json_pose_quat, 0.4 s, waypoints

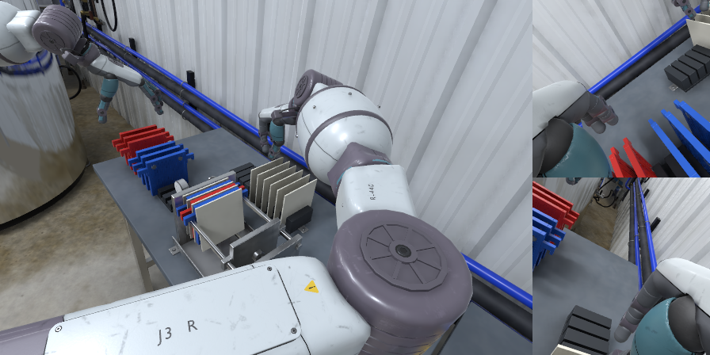R 832 59 178, 2 8 -100, 21 97 8, 3, tips 22 41 153, 24 75 155, 9 54 93. L 582 390 216, 1 -1 -100, -99 13 -1, 119, tips 21 20 148, 30 -136 150, 6 -137 151. Base. Camera 323 -443 605, 57 57 -59, 74 -66 9
{"right": {"position": [0.832, 0.059, 0.178], "rotation": [0.005, 0.104, 0.994, 0.042], "gripper": 0.003, "thumb": [0.022, 0.041, 0.153], "index": [0.024, 0.075, 0.155], "middle": [0.009, 0.054, 0.093]}, "left": {"position": [0.582, 0.390, 0.216], "rotation": [0.001, 0.661, -0.750, 0.005], "gripper": 0.119, "thumb": [0.021, 0.020, 0.148], "index": [0.030, -0.136, 0.150], "middle": [0.006, -0.137, 0.151]}, "base": [0.000, 0.000, 0.000]}

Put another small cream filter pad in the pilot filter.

{"right": {"position": [0.831, 0.059, 0.178], "gripper": 0.004, "thumb": [0.022, 0.042, 0.153], "index": [0.023, 0.075, 0.155], "middle": [0.009, 0.054, 0.092]}, "left": {"position": [0.587, 0.395, 0.204], "rotation": [0.006, 0.670, -0.742, 0.011], "thumb": [0.021, 0.021, 0.148]}}
